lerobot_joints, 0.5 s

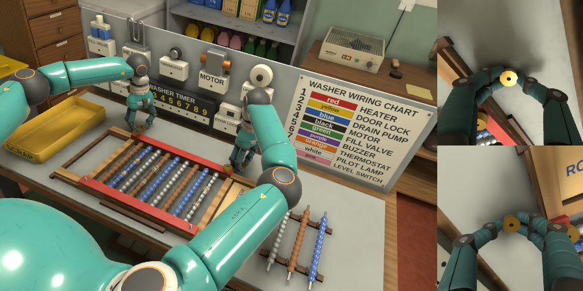R joints 112 49 -71 58 -88 95 54, 653 -199 37, -1 0 -100, -94 35 1, 17, tips 0 -17 146, 12 17 146, -12 16 146. L joints 115 48 -80 58 -83 89 5, 656 184 31, 1 0 -100, 87 -50 1, 17, tips 0 17 145, 12 -17 146, -12 -17 146. Torso joints 385. Base. Camera -75 -358 710, 73 25 -64, 41 -91 11
{"right_j1.pos": 111.9, "right_j2.pos": 48.9, "right_j3.pos": -71.3, "right_j4.pos": 57.9, "right_j5.pos": -88.2, "right_j6.pos": 94.6, "right_j7.pos": 54.3, "right_grip.pos": 14, "right_thumb_x.pos": 0.0, "right_thumb_y.pos": -17.4, "right_thumb_z.pos": 145.5, "right_index_x.pos": 11.5, "right_index_y.pos": 17.4, "right_index_z.pos": 146.3, "right_middle_x.pos": -11.5, "right_middle_y.pos": 16.4, "right_middle_z.pos": 146.2, "left_j1.pos": 115.4, "left_j2.pos": 48.4, "left_j3.pos": -79.8, "left_j4.pos": 58.3, "left_j5.pos": -82.8, "left_j6.pos": 89.4, "left_j7.pos": 5.4, "left_grip.pos": 14, "left_thumb_x.pos": 0.0, "left_thumb_y.pos": 17.4, "left_thumb_z.pos": 145.1, "left_index_x.pos": 11.5, "left_index_y.pos": -17.2, "left_index_z.pos": 146.2, "left_middle_x.pos": -11.5, "left_middle_y.pos": -16.8, "left_middle_z.pos": 146.1, "t1.pos": 385.0, "forward.pos": 0.0, "left.pos": 0.0, "turn_left.pos": 0.0}

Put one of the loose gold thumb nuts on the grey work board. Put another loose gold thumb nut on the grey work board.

{"right_j1.pos": 110.9, "right_j2.pos": 48.9, "right_j3.pos": -71.5, "right_j4.pos": 58.5, "right_j5.pos": -88.4, "right_j6.pos": 93.7, "right_j7.pos": 54.6, "right_grip.pos": 2, "right_thumb_x.pos": 0.0, "right_thumb_y.pos": -10.2, "right_thumb_z.pos": 143.3, "right_index_x.pos": 11.5, "right_index_y.pos": 11.6, "right_index_z.pos": 145.3, "right_middle_x.pos": -11.5, "right_middle_y.pos": 12.6, "right_middle_z.pos": 145.2, "left_j1.pos": 115.4, "left_j2.pos": 48.4, "left_j3.pos": -79.7, "left_j4.pos": 58.1, "left_j5.pos": -82.8, "left_j6.pos": 89.5, "left_j7.pos": 5.3, "left_grip.pos": 2, "left_thumb_x.pos": 0.0, "left_thumb_y.pos": 11.4, "left_thumb_z.pos": 143.1, "left_index_x.pos": 11.5, "left_index_y.pos": -12.2, "left_index_z.pos": 144.2, "left_middle_x.pos": -11.5, "left_middle_y.pos": -12.8, "left_middle_z.pos": 145.1, "t1.pos": 384.9, "forward.pos": 0.0, "left.pos": 0.0, "turn_left.pos": 0.0}
